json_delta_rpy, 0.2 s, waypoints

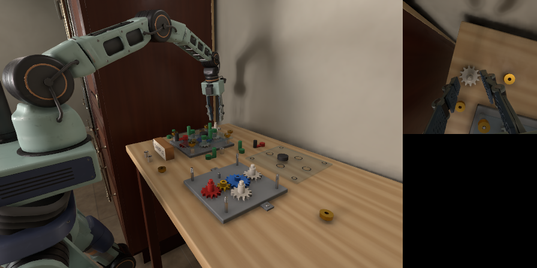R 702 239 72, 14 5 -99, 45 -90 1, 46. Base. Camera 61 -583 332, 52 79 -32, 82 -56 -4

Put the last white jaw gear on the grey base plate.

{"arm": {"position": {"x": 0.0, "y": 1.8, "z": -9.0}, "grip": 0.24}, "base": {"forward": -0.1, "left": -0.2, "turn_left": 0.0}}
